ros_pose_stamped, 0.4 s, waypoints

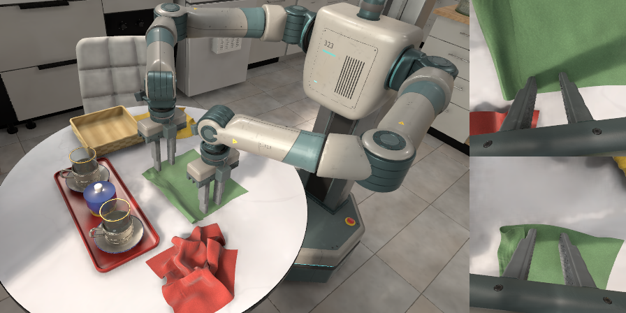R 661 -193 748, 0 0 -100, -100 0 0, 36. L 657 15 748, 0 0 -100, -100 0 0, 36. Camera 1058 428 1409, -58 -50 -64, -72 69 11
right_pose: {position: {x: 0.6613, y: -0.1926, z: 0.7484}, orientation: {x: 0.708, y: -0.706, z: 0.000, w: 0.000}}
right_gripper: {position: 0.0362}
left_pose: {position: {x: 0.6565, y: 0.0151, z: 0.7484}, orientation: {x: 0.708, y: -0.706, z: -0.001, w: 0.001}}
left_gripper: {position: 0.0361}

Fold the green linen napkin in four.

right_pose: {position: {x: 0.6607, y: -0.1925, z: 0.7444}, orientation: {x: 0.708, y: -0.706, z: -0.001, w: 0.001}}
right_gripper: {position: 0.0272}
left_pose: {position: {x: 0.6565, y: 0.0154, z: 0.7443}, orientation: {x: 0.708, y: -0.706, z: -0.001, w: 0.002}}
left_gripper: {position: 0.0271}
